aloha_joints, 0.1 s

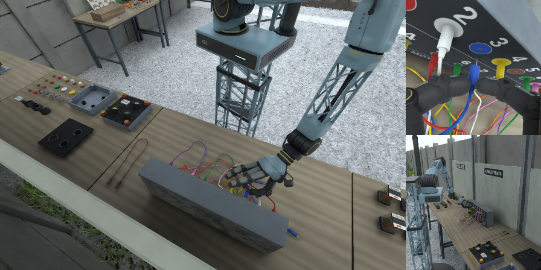R joints -81 67 -14 109 93 -41 29, 478 466 157, 78 -18 -60, 35 -67 66, 6, tips 0 -16 159, 30 104 173, 0 13 161, -30 93 177. Torso joints 822. Camera 780 546 855, -43 -46 -78, -70 71 -3
[-1.412, 1.170, -0.241, 1.910, 1.628, -0.710, 0.503, 0.04, 0.000, -0.016, 0.159, 0.030, 0.104, 0.173, 0.000, 0.013, 0.161, -0.030, 0.093, 0.177, 0.822]

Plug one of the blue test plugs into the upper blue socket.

[-1.410, 1.169, -0.242, 1.909, 1.627, -0.709, 0.501, 0.00, 0.000, -0.008, 0.154, 0.030, 0.107, 0.170, 0.000, 0.000, 0.153, -0.030, 0.093, 0.177, 0.822]
